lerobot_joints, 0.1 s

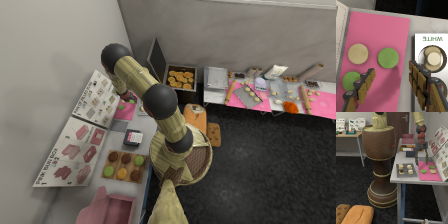R joints 13 28 44 86 -49 12 -91, 596 -177 81, 19 -21 -96, -82 -58 -4, 68. Torso joints 341. Base. Camera 11 137 1031, 23 -37 -90, -85 -53 0
{"j1.pos": 13.3, "j2.pos": 28.0, "j3.pos": 44.4, "j4.pos": 85.8, "j5.pos": -48.6, "j6.pos": 11.9, "j7.pos": -91.3, "grip.pos": 52, "t1.pos": 341.0, "forward.pos": 0.0, "left.pos": 0.0, "turn_left.pos": 0.0}

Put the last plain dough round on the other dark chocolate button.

{"j1.pos": 9.5, "j2.pos": 27.6, "j3.pos": 50.5, "j4.pos": 75.6, "j5.pos": -54.6, "j6.pos": 15.4, "j7.pos": -81.0, "grip.pos": 52, "t1.pos": 341.0, "forward.pos": 0.2, "left.pos": 0.0, "turn_left.pos": 0.0}
